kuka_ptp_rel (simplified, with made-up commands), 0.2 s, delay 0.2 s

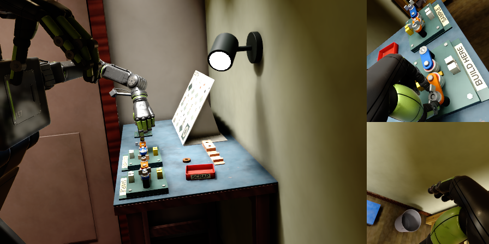R joints 130 74 -88 82 -90 96 -173, 441 -487 417, -1 0 -100, 100 0 -1, 96, tips 15 -12 123, 21 106 124, 4 106 125, -13 107 122, -28 104 102. L joints 97 78 -112 113 113 -48 -49, 386 273 82, -1 1 -100, -31 95 1, 8, tips 16 -31 124, 15 -65 126, 6 -43 74, -10 -40 66, -21 -39 59. Torso joints 441. Base. Camera 663 -946 459, -8 96 -26, 99 7 -8

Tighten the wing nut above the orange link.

R: PTP_REL {A1 0.02, A2 0.22, A3 0.02, A4 0.30, A5 0.01, A6 0.00, A7 0.08}
L: PTP_REL {A1 0.23, A2 -5.19, A3 -0.54, A4 -5.21, A5 3.12, A6 -8.94, A7 -13.82}
L: GRIP(9.7)
L: SET_thumb({thumb_x -0.8, thumb_y 1.2, thumb_z 0.0})
L: SET_index({index_x 0.1, index_y 0.9, index_z -0.8})
SET_torso({t1 0.9})
